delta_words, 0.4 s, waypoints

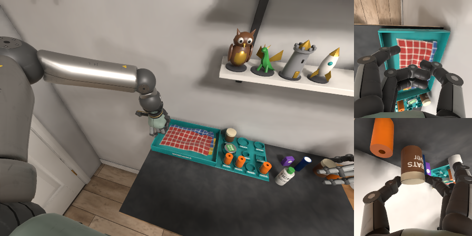R 609 551 308, -41 75 52, -79 0 -62, 41, tips 0 -30 145, 23 81 144, 0 28 146, -23 83 143. L -69 535 489, 10 95 30, 30 -31 90, 0, tips 0 22 137, 23 -32 146, 0 20 110, -23 20 110. Base. Camera 652, 0 69 72, 100 0 0

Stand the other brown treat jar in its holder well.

R left 15 up 62 away 12 cw 5 close 15t500513497i500498501m500481495r500498501 L right 0 tipaway 0t500501501i500499500m500500500r500500501 B500500500
